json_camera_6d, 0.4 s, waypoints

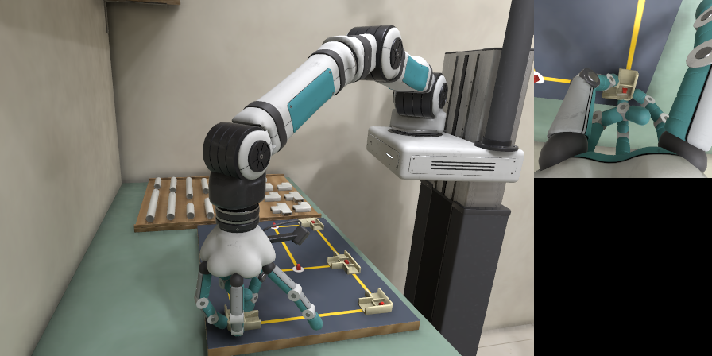R -44 206 545, -2 96 29, -55 23 -80, 30, tips 0 -23 147, 111 -36 130, 14 18 147, -13 18 147, 20 6 93. Base. Camera 387, 3 -96 -28
{"arm": {"position": [-0.044, 0.206, 0.545], "rotation": [0.837, 0.179, -0.517, -0.547, 0.234, -0.804], "gripper": 0.030, "thumb": [0.000, -0.023, 0.147], "index": [0.111, -0.036, 0.130], "middle": [0.014, 0.018, 0.147], "ring": [-0.013, 0.018, 0.147], "little": [0.020, 0.006, 0.093]}, "base": [0.000, 0.000, 0.000]}

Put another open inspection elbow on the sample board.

{"arm": {"position": [-0.044, 0.206, 0.545], "rotation": [0.837, 0.179, -0.517, -0.547, 0.233, -0.804], "gripper": 0.048, "thumb": [0.000, -0.036, 0.143], "index": [0.112, -0.037, 0.129], "middle": [0.019, 0.024, 0.146], "ring": [-0.018, 0.024, 0.146], "little": [0.020, 0.006, 0.093]}, "base": [0.000, 0.000, 0.000]}
